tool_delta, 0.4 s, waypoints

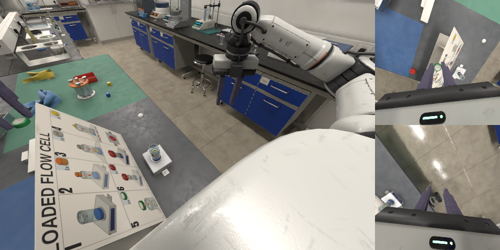R 146 326 427, 0 100 0, 100 0 -4, 41. L -362 197 203, 0 100 0, 38 0 92, 26. Base. Camera 1309, 0 74 68, 100 0 0

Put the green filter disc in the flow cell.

R500500500500500500500 L424561517500500500494 B500500500
